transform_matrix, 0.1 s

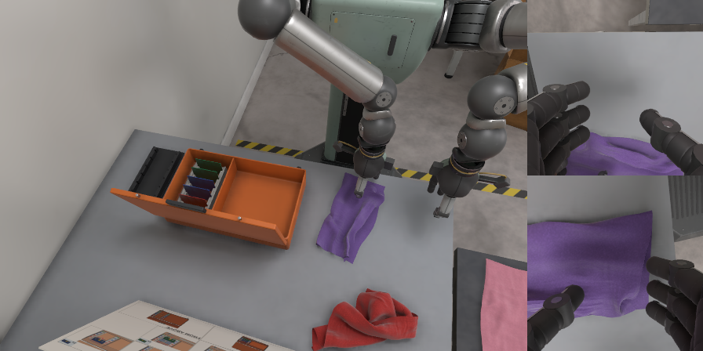R 395 65 47, -2 2 -100, -99 16 3, 56, tips 0 -37 145, 23 36 146, 0 36 147, -23 35 146. L 456 240 123, 0 0 -100, 100 -8 0, 44, tips 0 32 145, 23 -31 147, 0 -30 147, -23 -30 147. Base. Camera 959 26 896, -51 -23 -83, -29 95 -9
right matrix: -0.164 -0.986 -0.023 0.395 -0.986 0.164 0.019 0.065 -0.015 0.026 -1.000 0.047; gripper: 0.056; thumb: 0.000 -0.037 0.145; index: 0.023 0.036 0.146; middle: 0.000 0.036 0.147; ring: -0.023 0.035 0.146
left matrix: 0.078 0.997 -0.004 0.456 0.997 -0.078 -0.001 0.240 -0.001 -0.004 -1.000 0.123; gripper: 0.044; thumb: 0.000 0.032 0.145; index: 0.023 -0.031 0.147; middle: 0.000 -0.030 0.147; ring: -0.023 -0.030 0.147
base: 0.000 0.000 0.000

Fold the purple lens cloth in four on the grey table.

right matrix: -0.152 -0.988 -0.024 0.396 -0.988 0.152 0.019 0.065 -0.015 0.027 -1.000 0.033; thumb: 0.000 -0.038 0.145; middle: 0.000 0.036 0.148; ring: -0.023 0.036 0.146
left matrix: 0.017 1.000 -0.005 0.449 1.000 -0.017 -0.002 0.244 -0.002 -0.005 -1.000 0.123; gripper: 0.045
